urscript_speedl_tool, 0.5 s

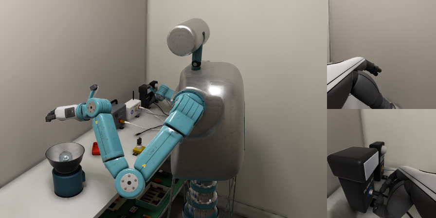R -51 840 1958, -57 76 30, 48 1 88, 3, tips 17 33 106, 18 57 108, 6 45 63. L -363 564 1166, -29 55 79, 94 1 34, 96, tips 15 12 123, 21 -106 124, 4 -106 125. Base. Camera 878, 1 41 91, 100 -4 0

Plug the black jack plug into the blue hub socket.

speedl(in_tool([-0.002, 0.001, -0.001, 0.00, 0.00, 0.00]), a=5) # right
rq_move(225) # right
set_thumb([0.001, -0.007, 0.000]) # right
set_index([0.000, 0.014, 0.000]) # right
set_middle([0.000, -0.002, 0.022]) # right
speedl(in_tool([0.000, 0.000, 0.000, 0.00, 0.00, 0.00]), a=5) # left
rq_move(0) # left
set_thumb([0.000, 0.000, 0.000]) # left
set_index([0.000, 0.000, 0.000]) # left
set_middle([0.000, 0.000, 0.000]) # left
set_base([-0.001, 0.000, -0.002])
